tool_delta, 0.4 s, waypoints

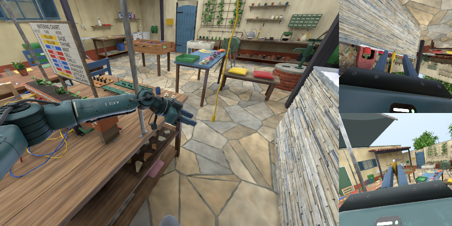R 174 -392 442, -24 -30 92, 97 0 25, 13. L 90 337 429, 85 51 11, -13 -1 99, 40. Base. Head 0 35. Camera 579, 0 58 82, 100 0 0

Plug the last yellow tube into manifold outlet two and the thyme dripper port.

R500500500500500500487 L452501584499496502500 B500500500
